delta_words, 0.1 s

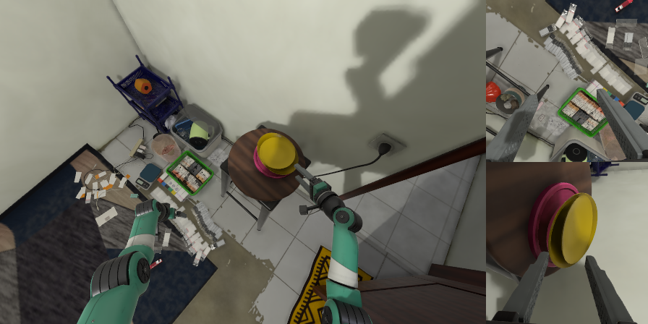R 213 683 221, -33 56 76, -23 -83 51, 50. L -305 859 72, 0 100 0, -100 0 -8, 80. Base. Camera 1530, 0 93 36, 100 0 0

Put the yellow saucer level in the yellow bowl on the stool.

R right 20 up 24 near 34 tipaway 4 cw 5 tipleft 2 open 30 L right 0
